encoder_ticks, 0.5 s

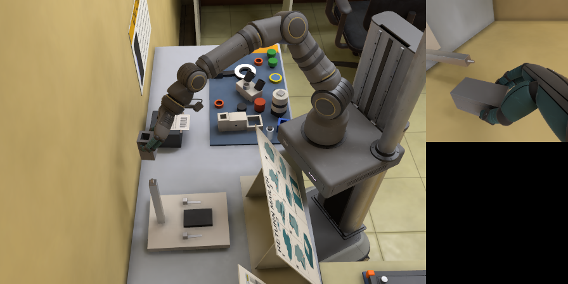R joints 61 34 67 88 -20 26 -73, 629 -74 324, 57 -38 -73, 54 84 -1, 34, tips 12 14 104, 17 61 105, 3 62 105. Torso joints 573. Base. Camera 792 702 1225, -27 -59 -76, -89 45 -3
2745,2439,2808,3048,1824,2346,1222,34,12,14,104,17,61,105,3,62,105,573,0,0,2048

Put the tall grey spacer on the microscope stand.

2626,2501,2801,2985,1799,2371,1191,20,13,38,98,17,47,101,3,54,103,573,0,0,2048
